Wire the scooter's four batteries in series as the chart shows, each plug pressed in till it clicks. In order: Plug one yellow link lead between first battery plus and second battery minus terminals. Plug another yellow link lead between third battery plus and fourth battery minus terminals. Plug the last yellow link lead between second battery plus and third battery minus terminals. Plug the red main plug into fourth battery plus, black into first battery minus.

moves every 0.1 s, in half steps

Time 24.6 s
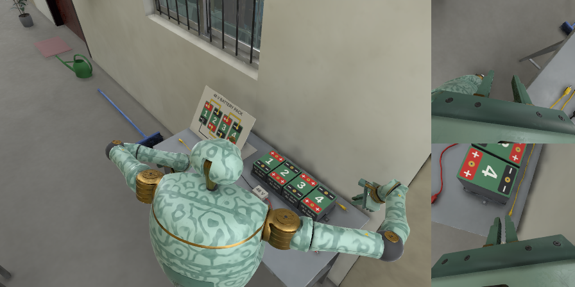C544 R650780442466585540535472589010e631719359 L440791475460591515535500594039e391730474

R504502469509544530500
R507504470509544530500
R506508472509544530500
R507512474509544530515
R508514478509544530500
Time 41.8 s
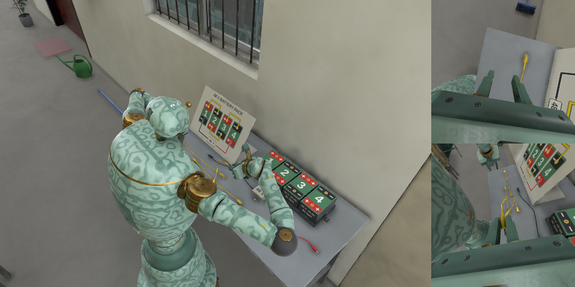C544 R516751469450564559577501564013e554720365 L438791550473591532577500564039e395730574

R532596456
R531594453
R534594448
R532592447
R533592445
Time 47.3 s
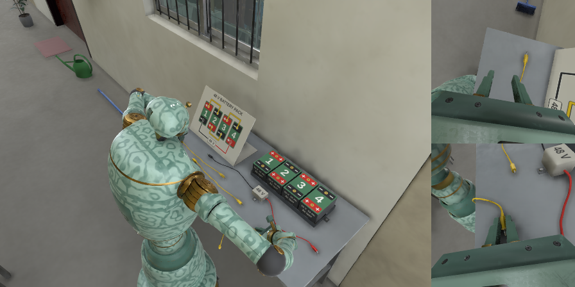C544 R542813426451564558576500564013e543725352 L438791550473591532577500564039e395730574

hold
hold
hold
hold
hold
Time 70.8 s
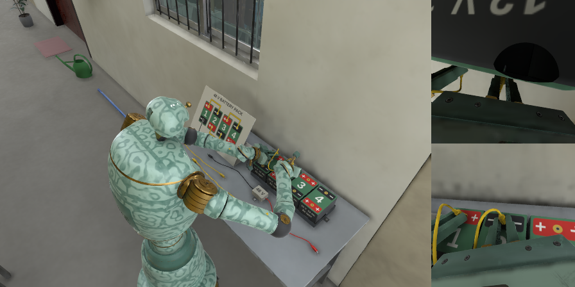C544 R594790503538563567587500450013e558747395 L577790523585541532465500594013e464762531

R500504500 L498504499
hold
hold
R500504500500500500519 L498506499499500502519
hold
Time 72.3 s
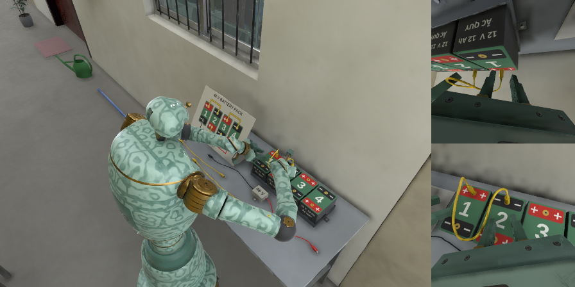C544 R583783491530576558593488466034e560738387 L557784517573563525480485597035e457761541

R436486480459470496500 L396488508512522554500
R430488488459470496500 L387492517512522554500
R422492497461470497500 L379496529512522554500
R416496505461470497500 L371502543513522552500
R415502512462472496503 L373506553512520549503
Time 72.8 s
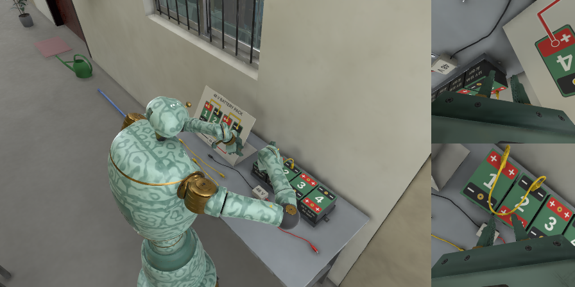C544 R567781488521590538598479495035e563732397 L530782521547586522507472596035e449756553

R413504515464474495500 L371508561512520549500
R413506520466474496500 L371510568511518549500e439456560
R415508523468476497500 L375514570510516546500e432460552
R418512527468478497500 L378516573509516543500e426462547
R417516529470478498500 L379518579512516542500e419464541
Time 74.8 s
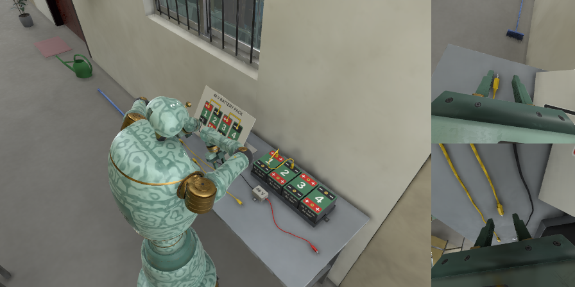C544 R505805510529590468573500568041e528736469 L440805581457577547574500567041e397742571

hold
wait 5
R500500496 L501498494
R501504494502500501497 L500502487500500500497
R500518491 L499512484
R500532491 L498524483500498500490
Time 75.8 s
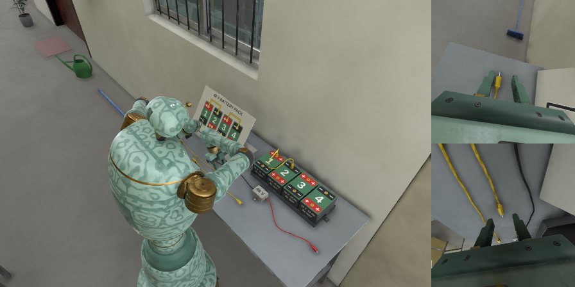C544 R505807509528591469573500568041e529737468 L440806579457577548574500567038e398743571

R499536493501500498500 L497534489
R500534496501500498488 L498538495
R499526497 L501530498
R500514500 L501518498
R498506499 L500508500
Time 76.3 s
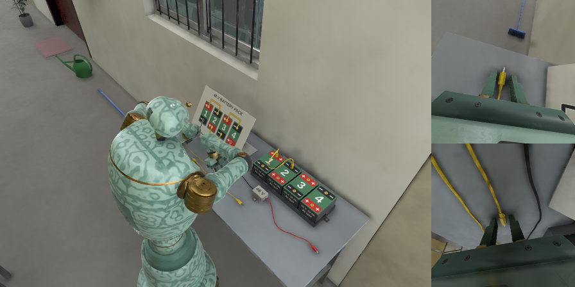C544 R505815508529591469573500568026e527743467 L440814577456576547573500568028e399747569

hold
hold
R500500500500500500475 L501498498500500500472
hold
hold
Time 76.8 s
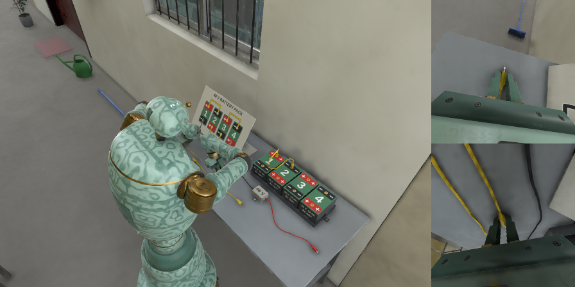C544 R505815508529591469573500568013e527743467 L440814577456577547573500568013e399748569

hold
hold
hold
R500486500 L498486499
R497470501 L501470498
R493446505 L504448493
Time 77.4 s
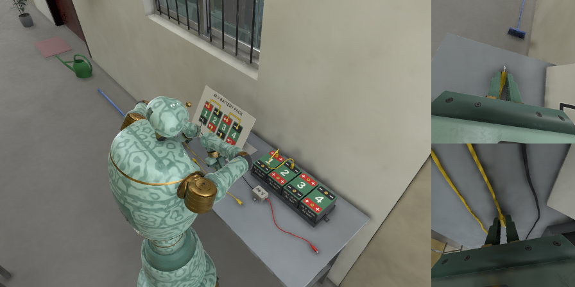C544 R505812508529591470573499568013e528741467 L440811577457577547573500568013e399746570

R490432511 L508436489500500500500
R489440512 L509444487
R490462511 L508462489e519466515
R494482506 L506482492
L502492496
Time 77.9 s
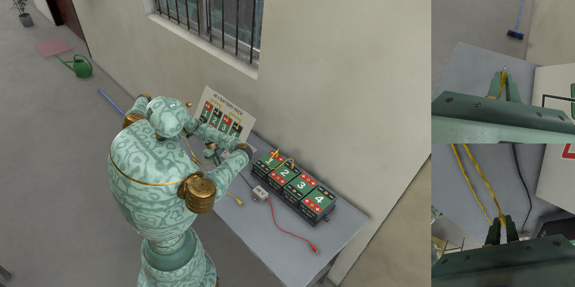C544 R503800510529591469573499568013e528732470 L442800575457577547574500568013e402738573

hold
R498498499
hold
B500492500
B499478500
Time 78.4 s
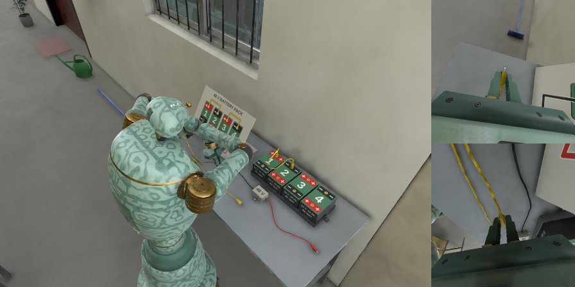C544 R503800510529590469573500568013e529732470 L443800574457577547573500568013e403738572

B498464500
B498453500
L502498496 B498446501
B498445501
B498448501
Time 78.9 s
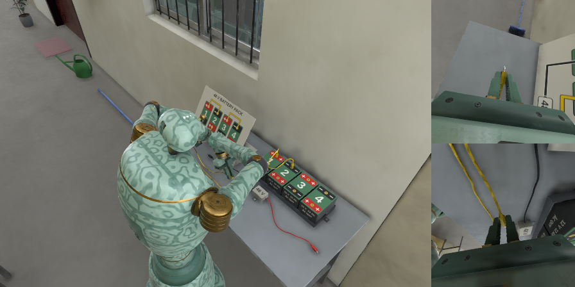C544 R518800491529591469573500568013e543732451 L458800555456577547573500568013e417738553

B498457500
B499470500
B500485500
hold
hold
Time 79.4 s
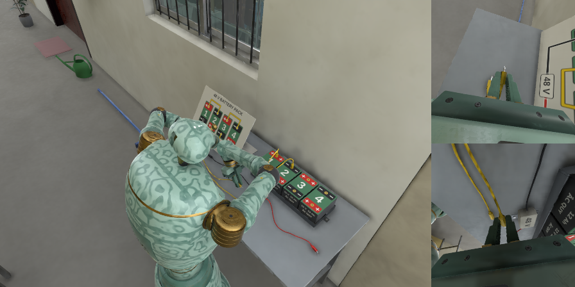C544 R526800480529591469573500568013e551732440 L466800544456577547573500568013e425738543

hold
hold
hold
hold
R500486500 L505486496
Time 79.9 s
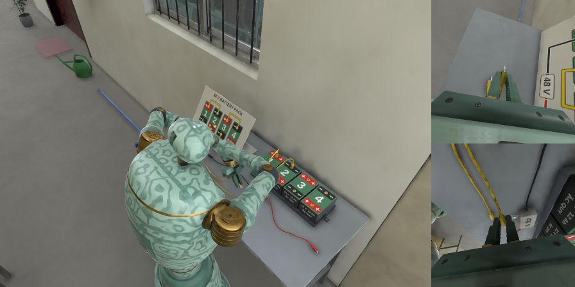C544 R526800480529591469573499568013e551732440 L466800544456577547573500568013e425738543

R504472502503502499500 L515472490499500497500e519468510
R516458499512510499500 L537458477496496491500e537448515
R532450495522516498500 L563448463491492482500e548450512
R552446487530522498500 L588444449486488475500
R566450483536528496500 L606450441485486469500
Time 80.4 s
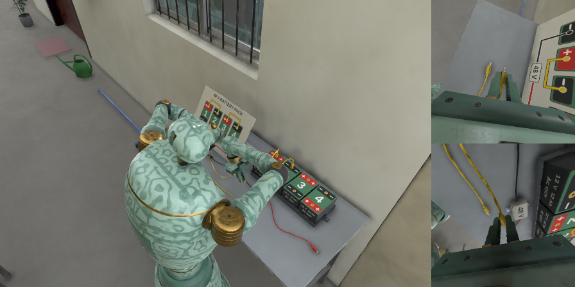C544 R532789480528594480579489560013e561724435 L478789537464584541570495572013e435728545

R576456481536528496500 L617456437485486469500
R580462481533526497500 L620462437486488470500
R581466480531524496500 L621468438488490471500
R582470478530524495500 L621472438488490471500
R584474479530524495500 L623474439487490473500
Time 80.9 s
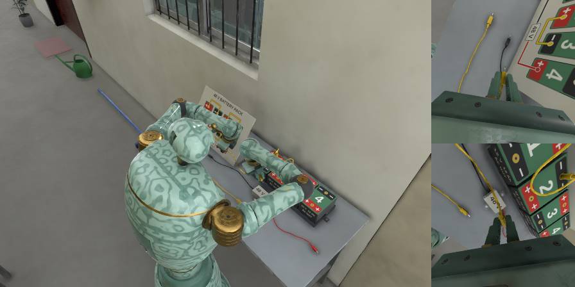C544 R553779475529596503590472533013e579719414 L509780521483595528559487580013e457725542

R586478478529522497500 L625478439487490473500
R588480479530522498500 L627480440487488473500
R588482479531524496500 L624484441488488471500e574528455
R590482480531524496500 L626486442486490470500
R591484478531524496500 L628488443486490470500
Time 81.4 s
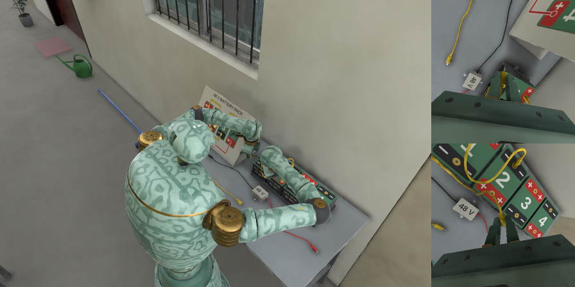C544 R577774470534592522593465504013e587723391 L542775506503599516547485587013e478729531

R593488479534524495500 L629490444487488468500
R593492482537526495500 L629492444488488467500
R595492483539528496500 L630494447487486466500
R595494483540530494500 L628498450486486463500
R592498485544532494500 L625502453483484459500
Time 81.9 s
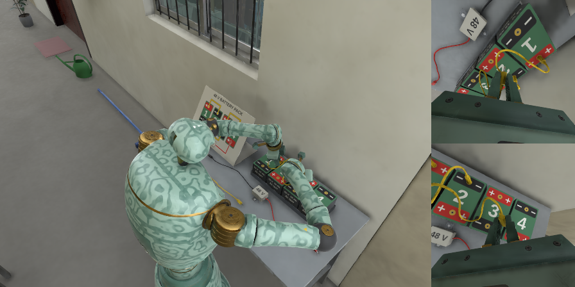C544 R602772465545580540589466470013e588729371 L576773492528596505532485594013e494734513

R588504488546534495500 L617506458484484458500
R577508491546534495500 L603510468484484458500
R566510494546534495500 L589512477484484458500
R552514500547534493500 L572516484483484459500
R542516502544532494500 L558518490483484459500
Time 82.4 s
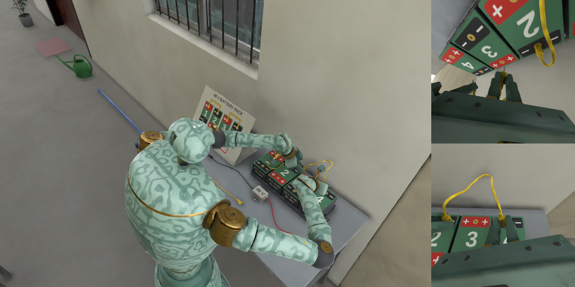C544 R621774463562558552572482433013e585737362 L602776483559581498514492599013e500739501

R532518503541530495500 L542520497486484463500
R522520505536526496500 L529522502487488468500
R511526506524518497500 L517526502491492479500
R507526504513510498500 L509528505497496489500
L503520504
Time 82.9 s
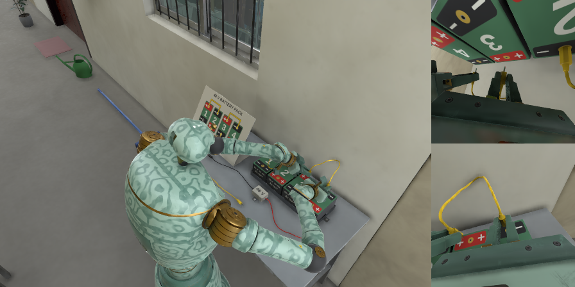C544 R627779463574543552558499419013e581747363 L609781483576565497504500600013e497747499

R500504500
hold
R497500501
hold
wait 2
R502506496501500498500 L501506498498500499500
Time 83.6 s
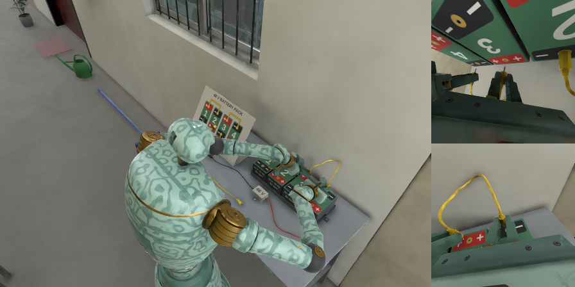C544 R627781464574542552557500418013e581748364 L610783483576565498503500600013e497748499

R506514497 L506512497
R505518498501500498500 L504514497499500497500
R501516498 L501512498
R498512499 L498512499
R498510499 L498510499
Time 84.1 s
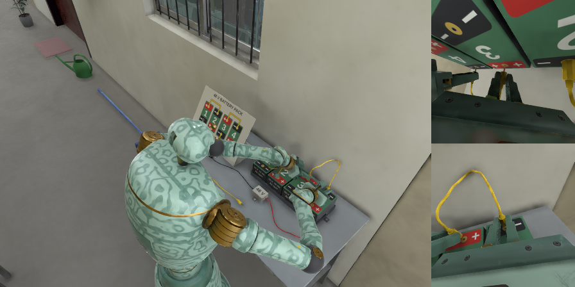C544 R628785463575541552557500418013e580749364 L610786483577564497503500600013e497749498

R500512500 L498512499
R498512499 L500512500
L500508500
R500508500
R500506500
hold
R500506500 L500506500
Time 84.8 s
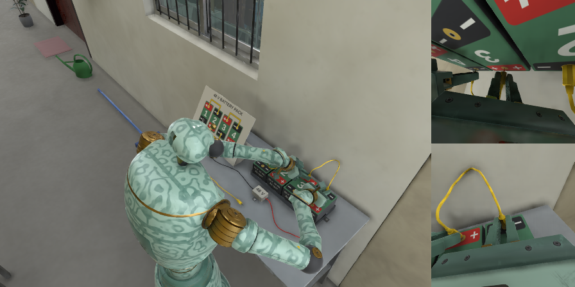C544 R628787463575541552557500418013e580750364 L610788483578563497503500600013e497750497

R500512500 L500512500
R500520500 L500520500
R500524500 L500524500
R500528500 L500528500
R500528500 L500528500
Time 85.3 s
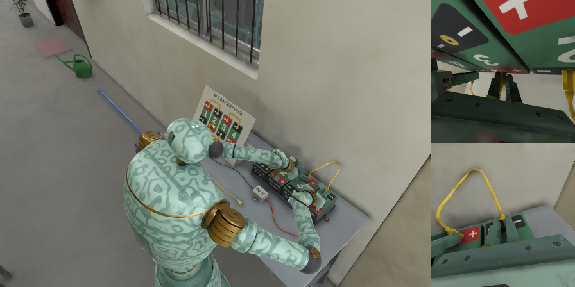C544 R628789463576539552557500418013e579752364 L610790483578562497503500600013e497750496

R500522500
R500514500 L500514500
R500506500 L500506500
R500502500 L500500500
R500498500 L500498500
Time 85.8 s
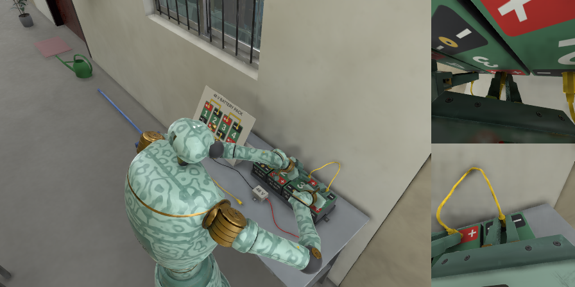C544 R628789463575541552557500418013e580751364 L610790483578563497503500600013e497750497

R500500500
R500502500 L500502500
hold
R500504500
hold
hold
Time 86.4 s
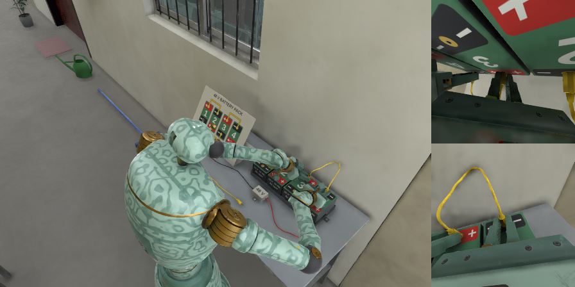C544 R628789463575541552557500418013e580751364 L610790483577563497503500600013e497750497

R500504500500500500519 L500502500499500502519
hold
R500502500 L500500500
hold
R493498496 L492496502
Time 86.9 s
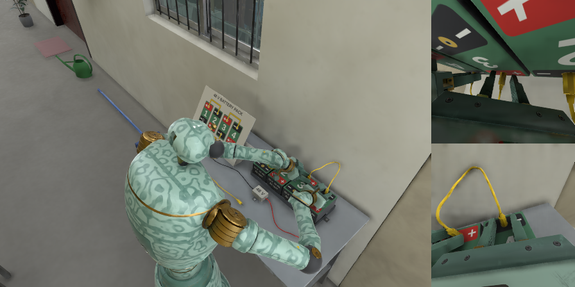C544 R628789463575541552557500418032e579751364 L610790483577564497503501600032e497750496

R484492492 L481492501
R469486486495494502500 L458486507503502504500
R449480484485486503500 L432480514507506513500
R433478485473478504500 L411480523511512522500
R422480488464472504500 L395482531514516530500
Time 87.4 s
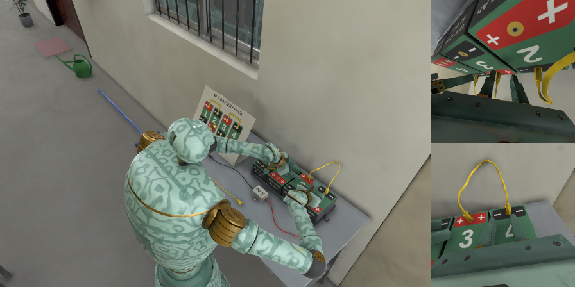C544 R616785460568549554566490426032e580747359 L595786487570572497509495599032e489752508

R413484493459466505503 L383486537516518533503
R411488498459466505500 L376488543515518535500
R407490500459466505500 L374490546513516534500
R408494503460468506500 L370492549513516534500
R407496505462468507500 L370496549514516533500
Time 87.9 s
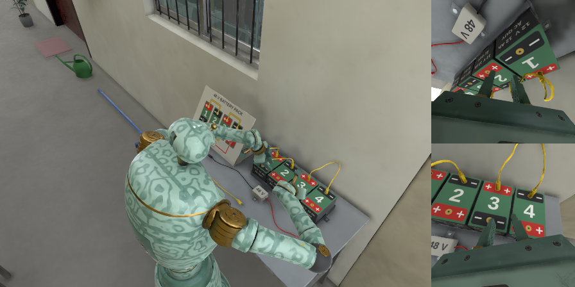C544 R596783459551569551584473452035e584740360 L565783497549587499525488596035e474747527

R409498506463470505500 L369500551514516533500
R408500508463470505500 L371500551514516533500
R408502510463470505500 L370502553513516532500
R408504510463470505503 L369504555513514532503
R408506510464470504500 L367508554513514532500
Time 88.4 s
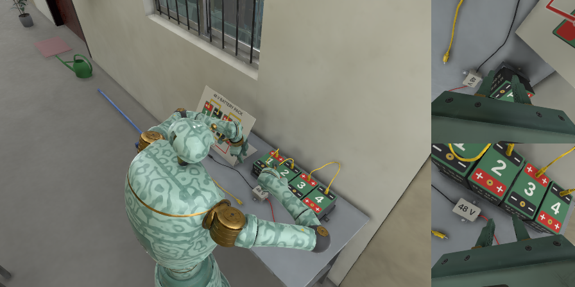C544 R572783461536585538593467486038e586737376 L532784510525597505541484590037e454738540

R410508511464470504500 L370510553514516533500
R409512513461470504500 L369512555514516533500
R409516513460470506500 L369516555514516533500
R412518512460468506500 L369520555515516535500
R415522511459466505500 L373524552517516536500
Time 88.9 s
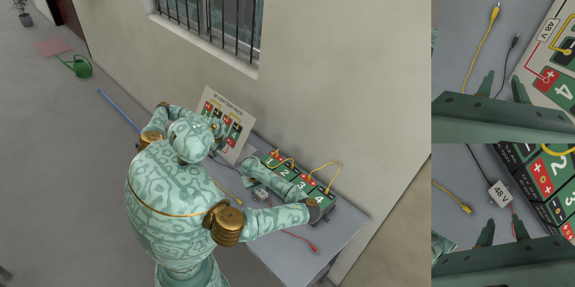C544 R547788464524596513593474527038e583733401 L495788525497598518559487580038e433732545

R419528511459466505500 L380528552517518536500
R425534513459466505503 L389534547517518536503
R434538510456464506500 L401538542517518536500
R446544508460468506500 L418544536515516535500
R456552506468472505500 L435552529514514530500
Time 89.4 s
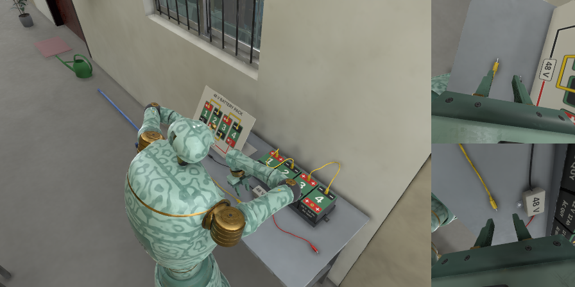C544 R529798467520596483580494560041e570734423 L469797536472590534573497568041e420732543

R469550504478480504500 L455552521511510522500
R483540502490490502500 L475542509
R493526501497498501500 L489526503503502504500
R500512500 L498510499
hold
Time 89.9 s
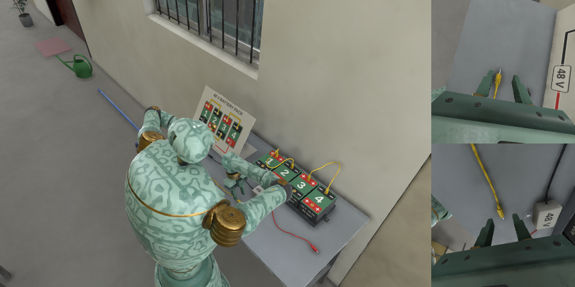C544 R526806468520595476576500565041e563740428 L465805538467586538576500565041e419736542

hold
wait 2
R498506495 L498506495
R498514490501498498490 L496516491500500500490
R498530490 L496532491
R499542493500498500495 L497542494498498499487
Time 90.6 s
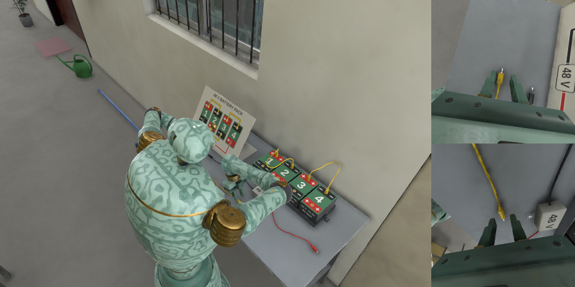C544 R526809466521595477575499566031e563743427 L464809537467586538576500565031e419738542

R500540496 L498538495
R501526498 L499526497500500500500
R498512499 L501512498
R498504499
hold
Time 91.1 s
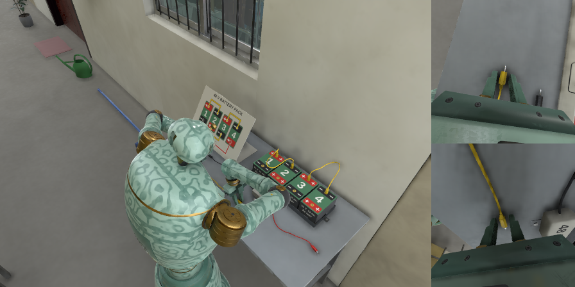C544 R526815466521595477575500566025e562747426 L464815536467587538575500566026e420741541

R498500499500500500475 L498500499500500500474
hold
hold
hold
hold
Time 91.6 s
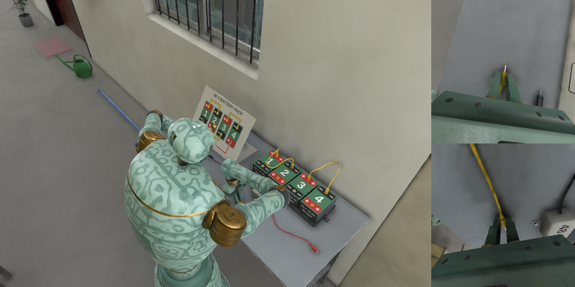C544 R526815466521595477575500566013e562747426 L464815536467587537575501566013e420741541

hold
R501486503 L504486497
R501468503503500499500 L507468495499500497500
R505442503509504500500 L522442484498496492500
R512422502517510502500 L540422471497490485500
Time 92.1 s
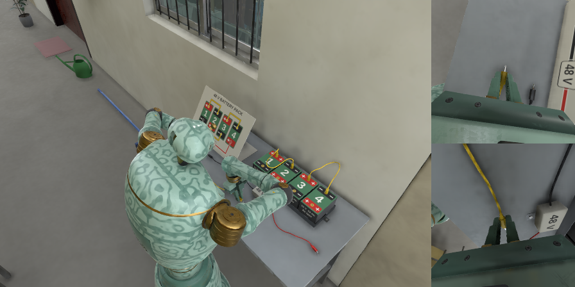C544 R527807466520596481576497565013e564743426 L467806534470588536574498567013e420738542

R526412502528516503500e552454462 L565412458493484474500
R540414501536522505500 L584416447489480465500
R551422498538524504500 L600424440488476462500
R559432495538524504500 L610432434488476462500
R565444493537522504500 L614444434488478462500
